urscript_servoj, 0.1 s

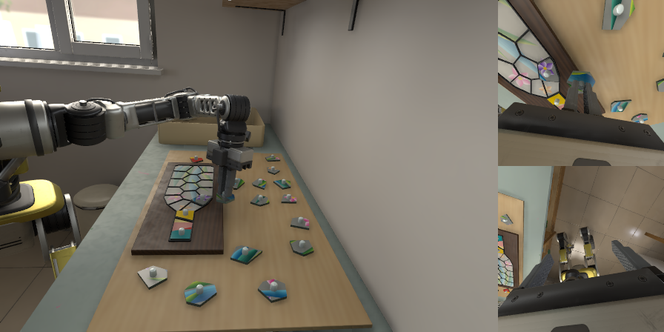R joints 155 29 -111 93 -34 103 -121, 320 -118 331, 0 0 -100, 0 -100 0, 110. L joints 78 102 -67 108 -78 97 113, 303 477 79, 4 -11 -99, 97 26 1, 11. Torso joints 224. Base. Camera 848 118 431, -72 57 -39, 60 80 7
servoj([2.7044, 0.5091, -1.9308, 1.6173, -0.6013, 1.8002, -2.1033]) # right
rq_move(0) # right
servoj([1.3585, 1.7723, -1.1653, 1.8829, -1.3592, 1.6909, 1.9758]) # left
rq_move(229) # left
set_torso([0.224])
set_base([0.000, 0.000, 0.0000])

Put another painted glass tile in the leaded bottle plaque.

servoj([1.3968, 2.0013, -1.2145, 2.0700, -1.2874, 1.6936, 1.6958]) # left
rq_move(254) # left
set_base([0.000, 0.000, 0.0001])
